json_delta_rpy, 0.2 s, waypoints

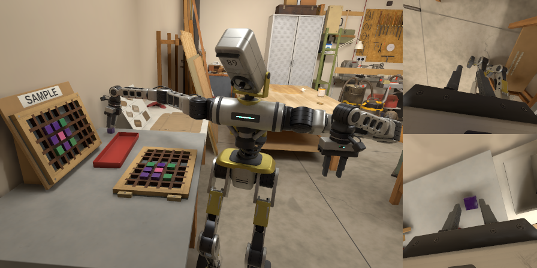R -70 -814 56, 4 -25 -97, -99 -14 0, 43. L 250 330 131, 0 0 -100, 21 -98 0, 35. Base. Camera 1110 129 536, -89 -28 -35, -31 95 3

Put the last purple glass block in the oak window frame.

{"right": {"position": {"x": 0.0, "y": 0.0, "z": -22.0}, "rotation": {"roll": 0.2, "pitch": 0.2, "yaw": 0.0}}, "left": {"position": {"x": 0.4, "y": -0.7, "z": 0.1}, "rotation": {"roll": 0.1, "pitch": 0.0, "yaw": 0.5}}, "base": {"forward": 0.6, "left": 0.0, "turn_left": 0.0}}
